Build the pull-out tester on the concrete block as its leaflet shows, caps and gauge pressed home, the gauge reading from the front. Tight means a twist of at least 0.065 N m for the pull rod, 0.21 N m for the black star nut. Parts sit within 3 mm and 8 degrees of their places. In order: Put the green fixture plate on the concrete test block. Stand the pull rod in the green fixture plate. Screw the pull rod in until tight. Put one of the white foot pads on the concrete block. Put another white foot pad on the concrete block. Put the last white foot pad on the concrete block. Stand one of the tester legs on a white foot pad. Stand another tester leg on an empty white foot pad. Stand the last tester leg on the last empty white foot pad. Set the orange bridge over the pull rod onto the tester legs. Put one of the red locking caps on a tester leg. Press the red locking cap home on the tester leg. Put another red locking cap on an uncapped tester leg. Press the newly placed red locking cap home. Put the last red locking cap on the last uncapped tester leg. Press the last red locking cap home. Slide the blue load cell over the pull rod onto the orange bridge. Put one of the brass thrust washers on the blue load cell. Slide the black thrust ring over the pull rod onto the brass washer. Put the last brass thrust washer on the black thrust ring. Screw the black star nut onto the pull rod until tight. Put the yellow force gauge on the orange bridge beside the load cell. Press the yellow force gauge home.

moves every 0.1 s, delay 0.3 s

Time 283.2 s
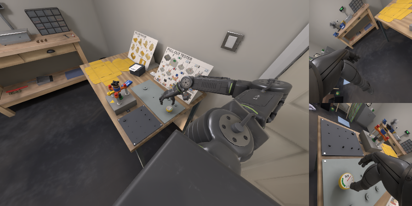C549 R529626363500600500401500514057t513505604i520574606m506574605r491534555l482533550e602558313 L388559269500600500575500433081t513510603i518411604m503410605r489410602l476412586e400514177 E452549

R501500499
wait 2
R501508499
R501517499500500499500t500503500i500498500m500497501
R501520500t500505500i500496500m500495501
R500517500t500505500i500496500
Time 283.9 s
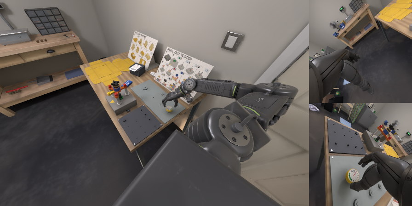C549 R531628361500600500401500513057t513505604i520574606m506574605r491534555l482533550e603559311 L388559269500600500575500433081t513510603i518411604m503410605r489410602l476412586e400514177 E452549

R500510499t500505500i500496500m500495500
Rt500504500i500495500m500494500
Rt500504500i500495500m500494500
Rt500504500i500495500m500494500
Rt500504500i500495500m500499500
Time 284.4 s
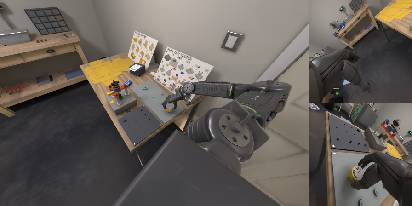C549 R531635361501600500401501513045t513511604i520569606m506568606r491534555l482533550e601559314 L388559269500600500575500433081t513510603i518411604m503410605r489410602l476412586e400514177 E452549

Rt500499500i500499500m500498499
Rt500508499i499496499m499494498l500500499
Rt501517497i499492498m499490497r500500497l501500498
Rt502524495i499489498m499488497
Rm500489497l501501498
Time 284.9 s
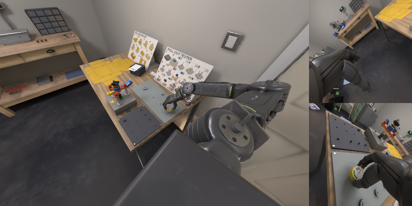C549 R531635361501600500401501513040t513512605i520564606m506564606r491534555l482533550e601559314 L388559269500600500575500433081t513510603i518411604m503410605r489410602l476412586e400514177 E452549

Rt502523494i499489498m500488496r500500498l501500498
Rr500500498
R499499499r500500498l500500498
hold
Ri498488498m500488497r500500498l500500498
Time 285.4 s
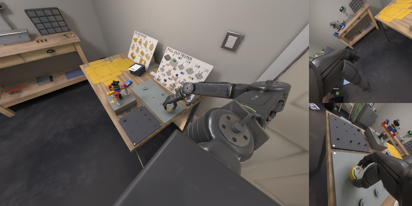C549 R531635361501600500401501513036t513514604i520563605m505563605r492534551l483533547e601559314 L388559269500600500575500433081t513510603i518411604m503410605r489410602l476412586e400514177 E452549

hold
hold
R500493499t501523495r500501498l500501499
R500486499
R500477499
R499470499
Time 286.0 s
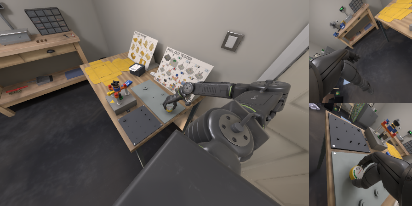C549 R531635361501600500401501513036t513514604i520563605m505563606r492534549l482533545e601559314 L388559269500600500575500433081t513510603i518411604m503410605r489410602l476412586e400514177 E452549

R491461500r500501499l500501499
R480456501
R462459503
R448466506
R440473507
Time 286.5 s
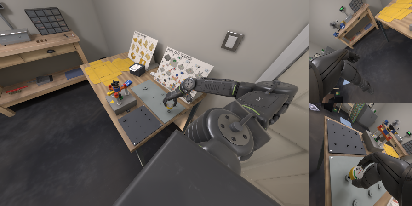C549 R529623362501600500401501513037t512514605i520563605m505563605r492535547l482535543e602557312 L388559269500600500575500433081t513510603i518411604m503410605r489410602l476412586e400514177 E452549

R437476507
R437476506
R437476506
R437476506
R436476506
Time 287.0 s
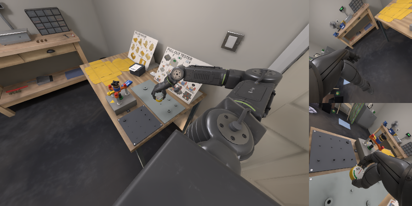C549 R507610365501600500401501513037t512514605i520563605m505563605r492535547l482535543e590552328 L388559269500600500575500433081t513510603i518411604m503410605r489410602l476412586e400514176 E452549

R436476506e447482531
R436476507e444481528
R437475507e444479523
R437476507
R437475507
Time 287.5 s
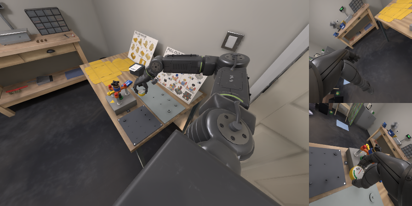C549 R480601368501600499401501512037t512514605i520563605m505563605r492536547l482535543e569545343 L388559269500600500575500433081t513510603i518411604m503410605r489410602l476412586e400514176 E452549

R437475507
R437476507
R438478507e436489502
R444488506e440494499
R453501506e447501497
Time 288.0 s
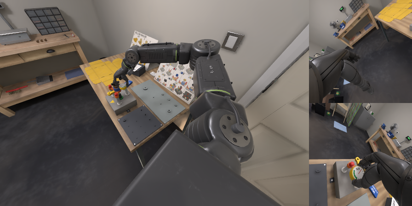C549 R453591371501600499401501512037t512514605i520563605m505563605r492536547l482535543e544539349 L388559268500600500575500433081t513510603i518411604m503410605r489410602l476412586e400514176 E452549

R470519504501500501500e464510498
R485531502e480515499
R496534501e491515500
R501530501
R501518500
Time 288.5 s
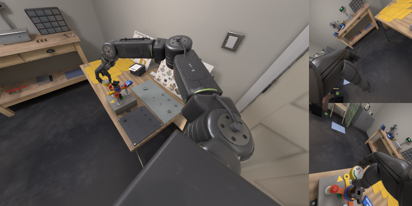C549 R432590373501600499401501512037t512514605i520563605m505563605r492536547l482535543e525539349 L388559268500600500575500433081t513510603i518411604m503410605r489410602l476412586e401514176 E452549

R501509499
R501502499
hold
Rt500523494r499501500
hold
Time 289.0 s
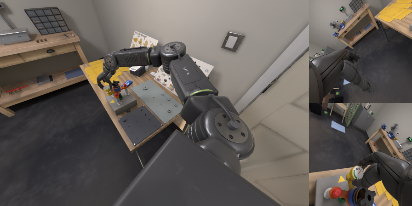C549 R431600374500600500401500512037t512514605i520563605m505563605r492536547l482535543e524543349 L388559268500600500575500433081t513510603i518411604m503410605r489410602l476412586e401514176 E452549

hold
hold
R502499499
hold
Rt503523494
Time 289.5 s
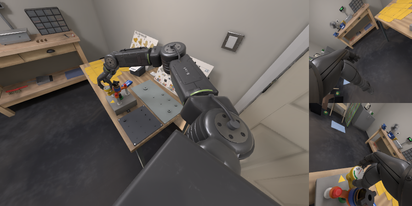C549 R432600374500600500401500512036t511514604i520563605m505563606r491536547l482535543e524543349 L388559268500600500575500433081t513510603i518411604m503410605r489410602l476412586e401514176 E452549

hold
hold
R500502499
R500505498499501500500
R500507498
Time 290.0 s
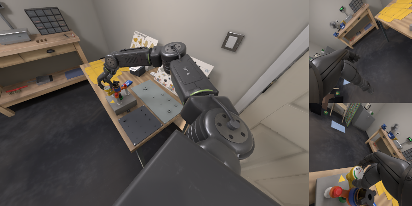C549 R432600374500600500401500512036t512514604i520563605m505563606r491536547l482535543e524543349 L388559268500600500575500433081t513510603i518411604m503410605r489410602l476412586e400514176 E452549

R500507498
R501506498
R501506498t502518497i499491499m500491498
Rt501506499i500497499m500497499
R501502499t500499500i500501500m500501500
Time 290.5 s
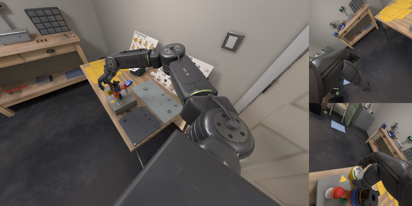C549 R432603373501600499401501513036t512514604i520563605m505563606r491536547l482535543e524544349 L388559268500600500575500433081t513510603i518411604m503410605r489410602l476412586e401514176 E452549

Rt500499500
Rt500499500i500502500m500502500
Rt500498500i500502500m500502500
Rt500495500i500505500m500505500r500499501l500500501
Rt500494500i500507500m500507500r500500503l500499503
Rt501496500r500499504
Rl501499504
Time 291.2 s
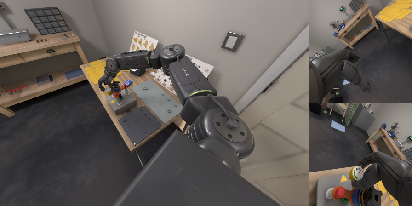C549 R432604373500600499401501513043t512511604i520566606m505566606r491536547l482535543e524545349 L388559268500600500575500433081t513510603i518411604m503410605r489410602l476412586e400514176 E452549

Rr501498504
Rr500499504l500500502
Rr500499503l500500501
Rt500501500l500500501
Rr500500501
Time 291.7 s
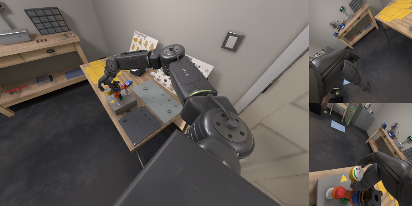C549 R432604373500600499401501513054t513506604i520572606m505572606r492534553l482533548e524545349 L388559268500600500575500433081t513510603i518411604m503410605r489410602l476412586e400514176 E452549

hold
Rl500500501
R500496499
R500489499501500500500
R497486500501500501500
R491487501l501499500
R485491502
R480496502
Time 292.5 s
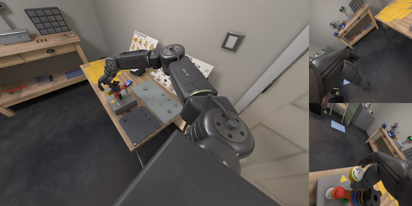C549 R431603373501600499401501513053t513507604i520572606m505573606r491534555l481533550e524544349 L388559268500600500575500433081t513510603i518411604m503410605r489410602l476412586e401514176 E452549

R482499502
R488502501
R494504500
R498505499
R500507499
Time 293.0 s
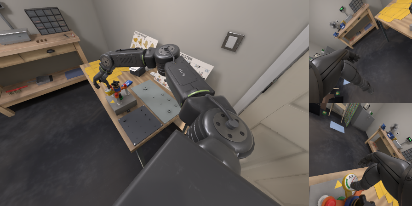C549 R425600375500600499401500513053t513507604i520572606m505573606r492534555l482533550e517545347 L388559268500600500575500433081t513510603i518411604m503410605r489410602l476412586e401514176 E452549

R501510500
R501514500
R501519500
R501522500
Rt501502501
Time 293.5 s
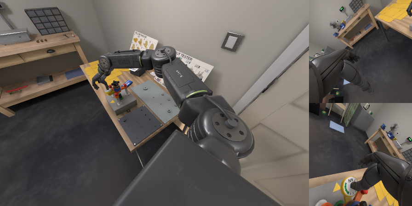C548 R423602375500600500401500513054t513506604i520572606m505573606r492534555l482533550e515546347 L388559269500600500575500433081t513510603i518411604m503410605r489410602l476412586e400514177 E452549

hold
hold
R503520503t504503502
hold
R504518503t505504502
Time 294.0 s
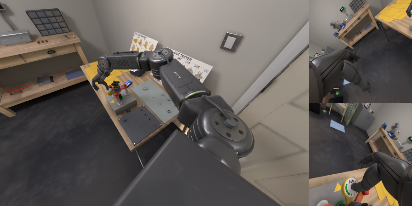C548 R422603376502600500401502513055t510505604i520572606m505573606r492534555l482533550e512547348 L388560269500600500575500433081t513510603i518411604m503410605r489410602l476412586e400515178 E452549

R504512503t505505502e507501502 Le500501500
R503505503
R503500502t505504501
R503494501
R503485500
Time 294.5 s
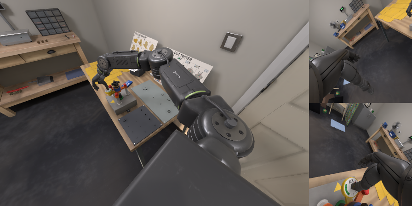C548 R423602376503600500401503513054t511506605i520572606m505573606r492534555l482533550e512546348 L388559269500600500575500433081t513510603i518411604m503410605r489410602l476412586e400515178 E452549

R502475498t502503500
R503466496t499499499
R505463493t497492499i500505500m500505500
R511465483t497489499i500508500m500508500
R517469472e525476502
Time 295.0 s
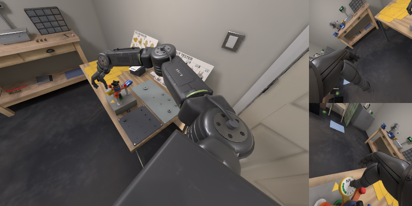C549 R424597375500600500401500513051t516509606i520572606m505573606r492534555l482533550e516542347 L388559268500600500575500433081t513510603i518411604m503410605r489410602l476412586e401514176 E452549

R524473461
R528475455
R529477453
R527480456
R521484465
